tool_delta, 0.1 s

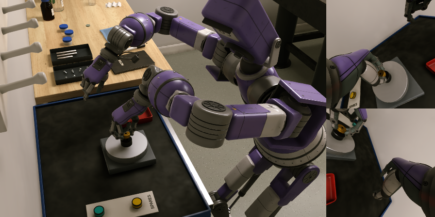R -256 763 1082, -33 94 8, -50 -10 -86, 35, tips 16 12 124, 15 81 125, 6 43 74, -10 40 66. L -125 797 906, 0 100 0, 94 0 33, 18, tips 16 -29 124, 24 -62 125, 6 -63 125, -10 -40 61. Base. Camera 888, 0 61 79, 100 1 0

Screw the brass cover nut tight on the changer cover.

R500500500500500500501t500500500i500500500m500500500r500500500 L499500501500500558485t500484496i499507498m500508497r500499497
